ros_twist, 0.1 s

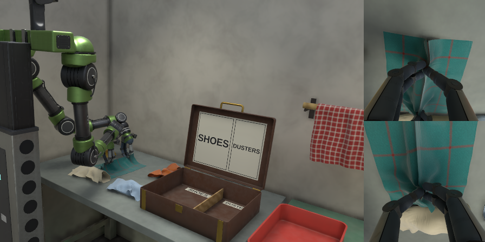R 431 -6 836, 0 0 -100, -5 -100 0, 0, tips 0 -9 144, 12 5 145, -12 4 146. L 589 -10 837, 0 0 -100, -5 -100 0, 0, tips 0 6 146, 12 -6 147, -12 -6 146. Base. Camera -784 -1377 1532, 80 56 -23, 58 -81 5

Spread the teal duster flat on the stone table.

right_twist: {linear: {x: 0.001, y: 0.002, z: 0.093}, angular: {x: 0.00, y: 0.00, z: 0.00}}
right_gripper: {position: 0.000}
right_thumb: {thumb_x: 0.000, thumb_y: 0.000, thumb_z: 0.000}
right_index: {index_x: 0.000, index_y: 0.000, index_z: 0.000}
right_middle: {middle_x: 0.000, middle_y: 0.000, middle_z: 0.000}
left_twist: {linear: {x: 0.003, y: -0.003, z: 0.088}, angular: {x: 0.00, y: 0.00, z: 0.00}}
left_gripper: {position: 0.000}
left_thumb: {thumb_x: 0.000, thumb_y: 0.000, thumb_z: 0.000}
left_index: {index_x: 0.000, index_y: 0.000, index_z: 0.000}
left_middle: {middle_x: 0.000, middle_y: 0.000, middle_z: 0.000}
cmd_vel: {linear: {x: 0.000, y: 0.000}, angular: {z: 0.00}}
